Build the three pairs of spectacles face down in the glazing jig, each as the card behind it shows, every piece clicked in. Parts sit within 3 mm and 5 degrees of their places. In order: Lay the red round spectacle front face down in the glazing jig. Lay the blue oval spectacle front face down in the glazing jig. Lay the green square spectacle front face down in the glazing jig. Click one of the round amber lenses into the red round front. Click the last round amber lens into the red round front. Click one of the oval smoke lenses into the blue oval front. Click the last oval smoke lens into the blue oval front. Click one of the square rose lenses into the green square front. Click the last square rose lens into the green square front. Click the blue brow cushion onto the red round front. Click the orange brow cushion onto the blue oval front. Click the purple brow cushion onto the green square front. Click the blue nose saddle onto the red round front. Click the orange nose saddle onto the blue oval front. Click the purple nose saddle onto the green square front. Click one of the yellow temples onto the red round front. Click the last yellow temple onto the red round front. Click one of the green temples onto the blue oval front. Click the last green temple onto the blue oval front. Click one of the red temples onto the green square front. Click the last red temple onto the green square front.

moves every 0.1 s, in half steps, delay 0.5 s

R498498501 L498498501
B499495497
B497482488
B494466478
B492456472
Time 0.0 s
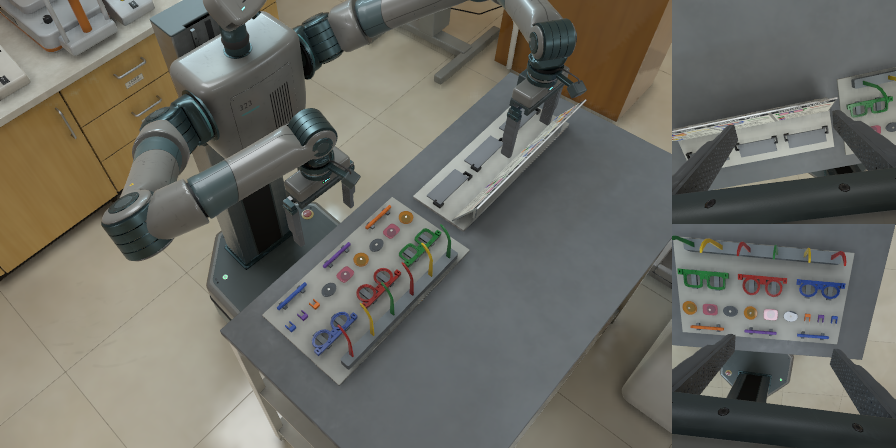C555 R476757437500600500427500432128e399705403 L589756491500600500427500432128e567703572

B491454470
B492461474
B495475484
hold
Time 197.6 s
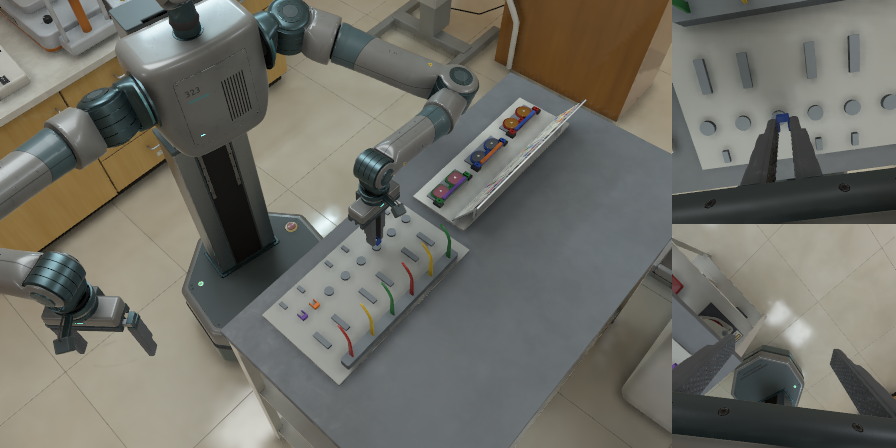C555 R377763370501600500400501505128e299712402 L506813467499600499431499428016e555753541

L610498612501500497500
L610500612
L610498612
L608498614
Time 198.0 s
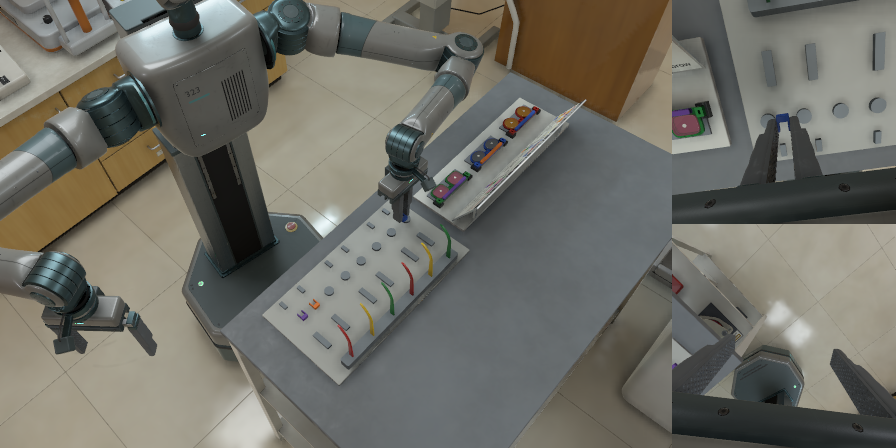C555 R377763370501600500400501505128e299712402 L523813485499600500431499428016e558749566

L609498615
L611498614
L611498614
L608498614
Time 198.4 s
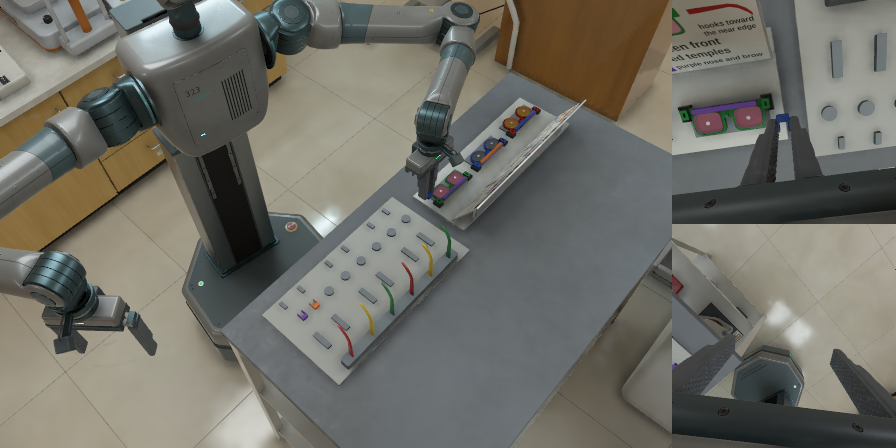C555 R377763370501600500400501505128e299712402 L541813502500600500431499428016e556742588

L610496612
L608496614
L608496614
L608498614
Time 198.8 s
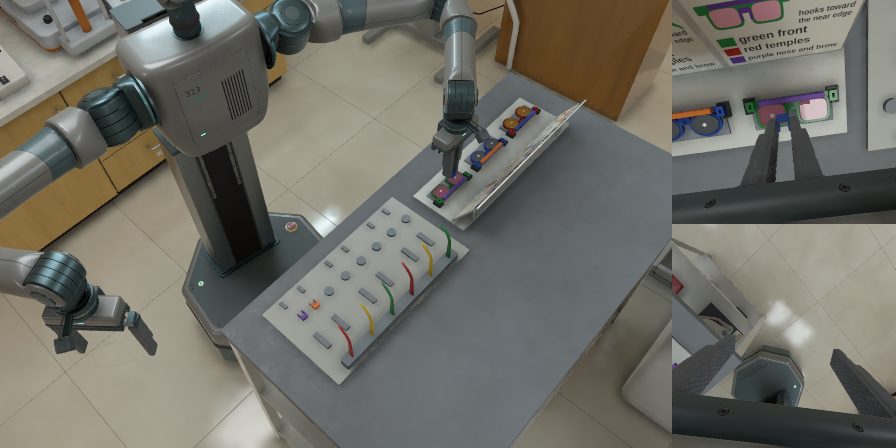C555 R377763370501600500400501505128e299712402 L558813519499600500431499428016e551736606

L608498614
L610498612
L608498614
L602504608
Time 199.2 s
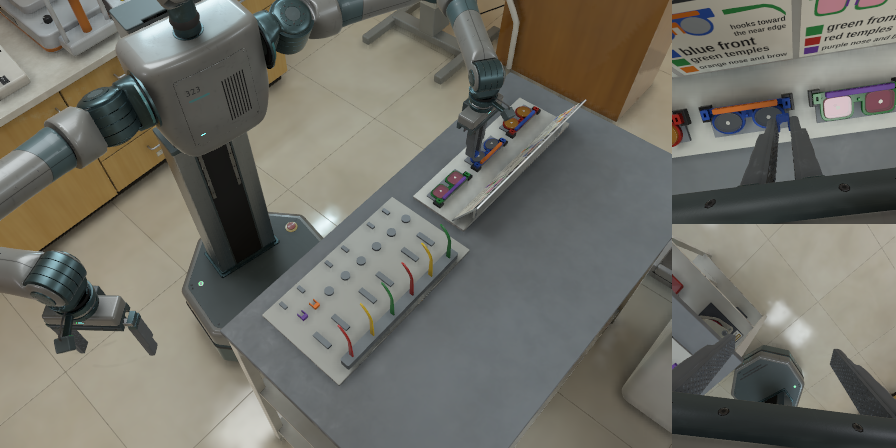C555 R377763370501600500400501505128e299712402 L573813534499600500431499428016e547731615

L594510599
L574520579
L552526555
L528522532
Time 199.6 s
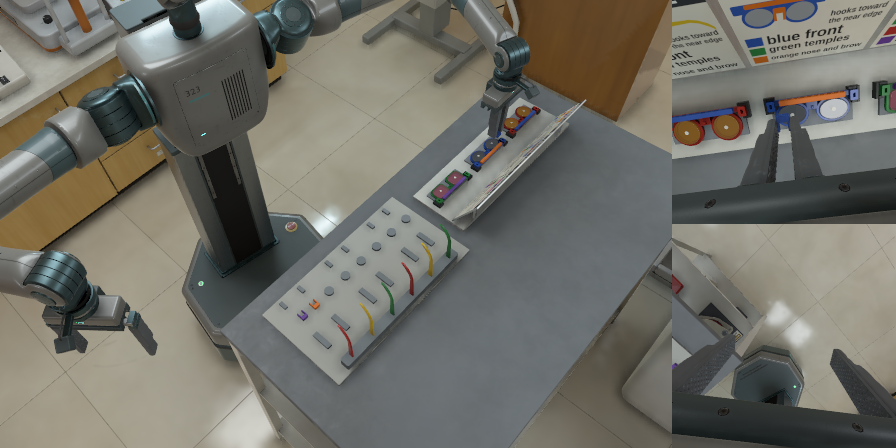C555 R377763370501600500400501505128e299712402 L592813554499600499431499428016e543727622

hold
hold
hold
hold
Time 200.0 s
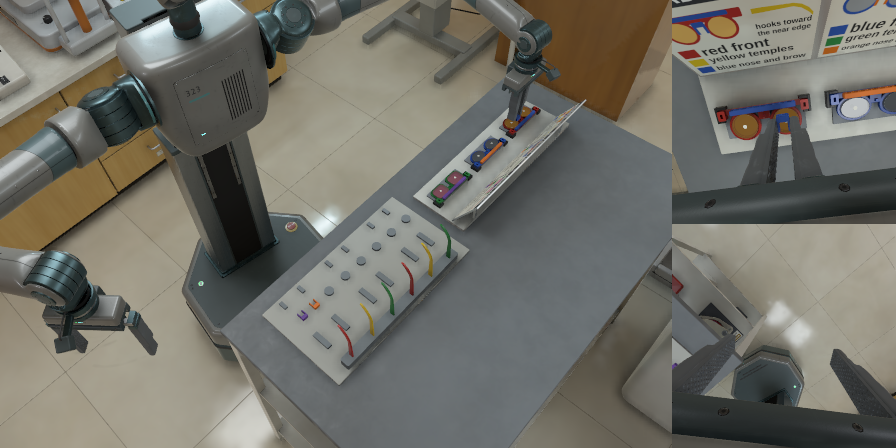C555 R377763370501600500400501505128e300712402 L606815568499600499431499427016e543727622

hold
hold
L496498498
hold
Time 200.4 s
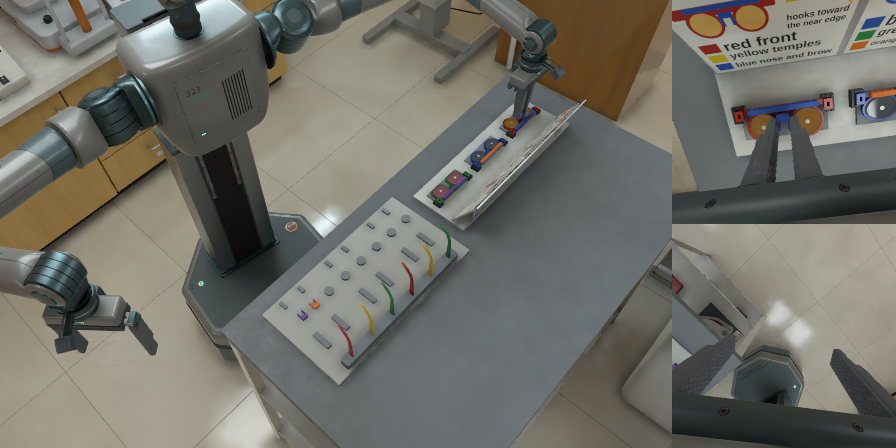C555 R377763370501600500400501505128e300712402 L609818571500600500431500428016e543728621

hold
hold
L497496499
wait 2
L495500503
